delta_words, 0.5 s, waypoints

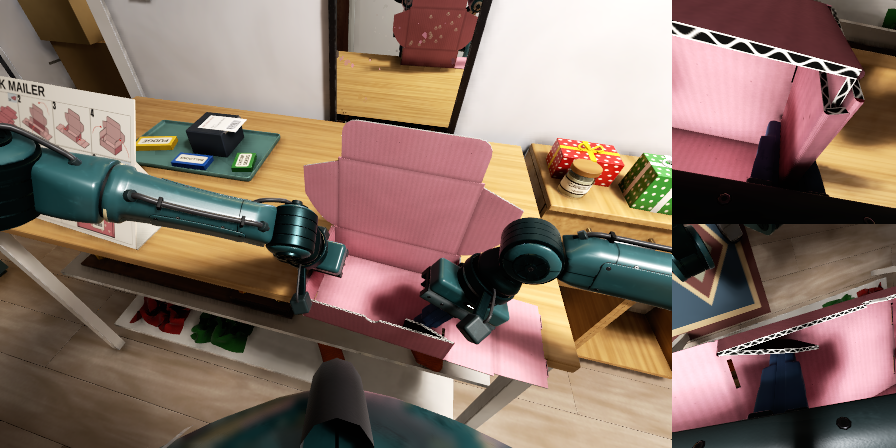R 138 468 245, -42 91 4, -86 -41 29, 0. L -26 484 372, 15 89 42, -95 1 32, 9. Base. Head 0 45. Camera 1313, 0 71 71, 100 0 0

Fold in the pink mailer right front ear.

R right 87 up 4 near 8 tipaway 5 cw 2 tipleft 2 open 14 L down 2 tipaway 0 close 4 B500500500 E501500
